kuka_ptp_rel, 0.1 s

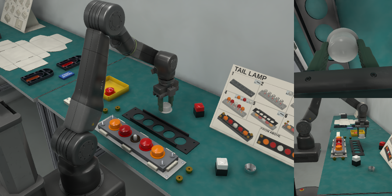R joints -7 35 90 0 55 -76, 535 -8 101, 0 0 -100, 99 -12 0, 48. Torso joints 411. Base. Camera -335 -735 902, 60 58 -55, 69 -73 -2

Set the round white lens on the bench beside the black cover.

PTP_REL {A1 0.42, A2 2.85, A3 -2.17, A4 0.33, A5 -0.55, A6 0.03}
GRIP(42.4)
